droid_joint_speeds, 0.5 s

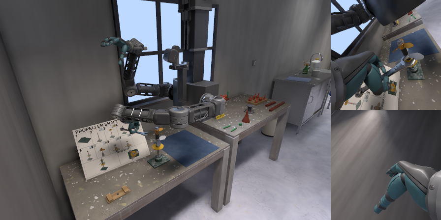R joints 97 12 -34 92 35 -76 37, 566 4 786, 70 42 -58, 56 18 81, 96, tips 15 -12 123, 21 106 124, 4 106 125, -13 107 122. L joints 94 8 -93 67 -46 91 87, 463 -65 276, -4 -2 -100, 89 46 -4, 4, tips 17 -32 107, 18 -59 109, 6 -43 68, -10 -41 61. Torso joints 338. Base. Camera 920 897 851, -55 -75 -37, -80 60 -3

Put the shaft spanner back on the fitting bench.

[0.00, 0.00, 0.00, 0.00, 0.00, 0.00, 0.00, 0.00, 0.000, 0.000, 0.000, 0.000, 0.000, 0.000, 0.000, 0.000, 0.000, 0.000, 0.000, 0.000, -0.22, 0.17, -0.12, -0.01, -0.12, -0.52, 0.26, 1.00, 0.000, 0.000, 0.000, 0.000, 0.000, 0.000, 0.000, 0.000, 0.000, 0.000, 0.000, 0.000, 0.000, 0.000, 0.000, 0.000]
